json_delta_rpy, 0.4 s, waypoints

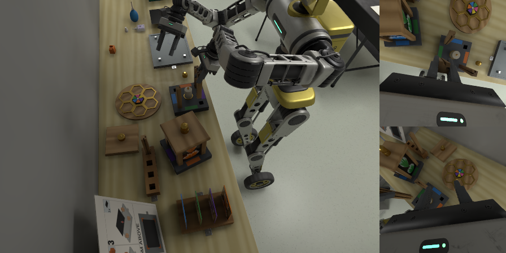R 515 -147 257, 46 54 -71, 77 -64 0, 54. L 394 0 220, 41 3 -91, 5 -100 -1, 20. Base. Camera 543 707 972, -8 -53 -84, -99 16 -1

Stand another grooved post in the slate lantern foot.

{"right": {"position": {"x": -0.2, "y": -0.3, "z": -0.1}, "rotation": {"roll": 0.4, "pitch": -0.1, "yaw": 0.5}}, "left": {"position": {"x": -14.8, "y": -15.8, "z": -38.0}, "rotation": {"roll": -0.1, "pitch": 0.1, "yaw": 0.0}, "grip": 0.00}, "base": {"forward": 0.2, "left": 0.1, "turn_left": 0.0}}
